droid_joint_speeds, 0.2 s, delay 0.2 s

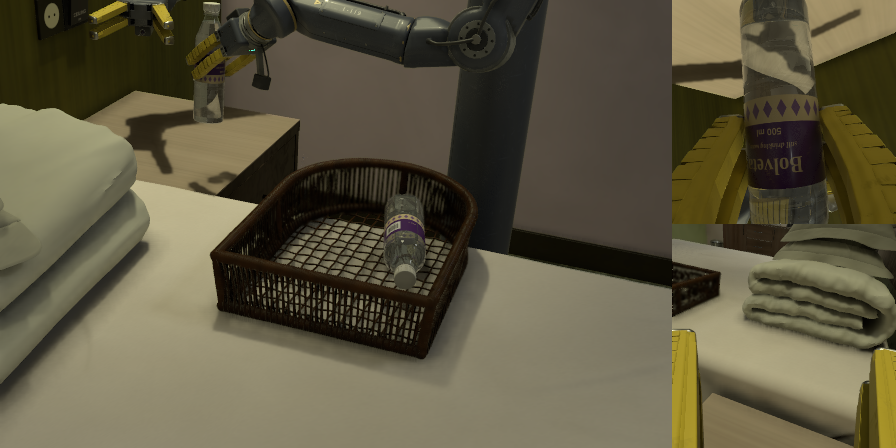R joints 25 38 -35 53 -52 73 -137, 638 -315 199, 49 87 -7, 87 -49 1, 110. L joints 21 -1 -49 82 50 -58 -19, 518 -221 146, 29 -72 -63, 95 28 11, 51. Camera 1139 1347 686, -45 -77 -46, -87 48 5

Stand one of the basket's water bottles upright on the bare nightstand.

[0.00, 0.00, 0.00, 0.00, 0.00, 0.00, 0.00, 0.00, 0.23, -0.14, -0.46, -0.89, 0.26, 0.97, -0.36, 0.63]
